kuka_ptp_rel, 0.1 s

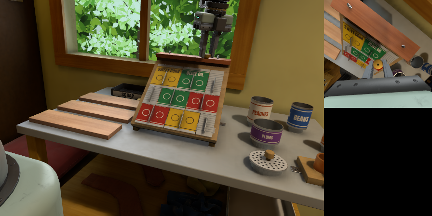R joints 15 48 -3 59 9 68 -60, 699 -173 254, 10 8 -99, 64 -77 0, 25. Torso joints 575. Base. Camera -46 -257 326, 90 27 -34, 31 -95 6

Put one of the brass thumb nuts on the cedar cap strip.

PTP_REL {A1 -2.12, A2 0.60, A3 -0.79, A4 -2.76, A5 0.05, A6 1.66, A7 5.32}
GRIP(0.0)
